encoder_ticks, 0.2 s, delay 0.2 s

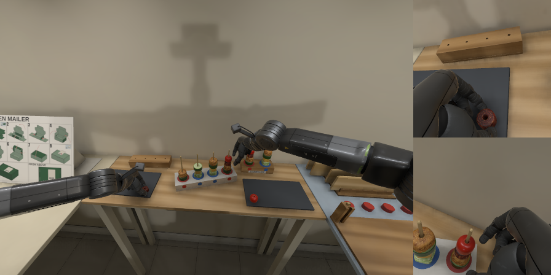R joints 97 25 -101 81 -106 46 -114, 605 -20 125, -3 34 -94, 100 10 0, 27, tips 15 18 124, 15 75 126, 7 44 67, -10 41 60, -21 40 55. L joints 87 75 -108 116 38 -50 102, 472 339 23, 18 -30 -94, -86 -52 0, 14, tips 15 -25 125, 15 -65 126, 6 -44 74, -10 -40 66, -22 -39 59. Torso joints 333. Base. Camera 89 16 546, 83 14 -54, 16 -99 0
3147,2336,900,2970,839,2574,756,27,15,18,124,15,75,126,7,44,67,-10,41,60,-21,40,55,3040,2902,824,3371,2480,1481,3212,14,15,-25,125,15,-65,126,6,-44,74,-10,-40,66,-22,-39,59,333,0,0,2048

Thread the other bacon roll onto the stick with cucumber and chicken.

3150,2421,863,3196,607,2708,1148,32,15,14,124,15,79,126,7,44,74,-10,39,64,-20,39,58,3097,2905,820,3390,2535,1445,3182,0,15,-31,124,16,-58,125,6,-44,71,-10,-40,63,-21,-39,56,334,0,0,2048
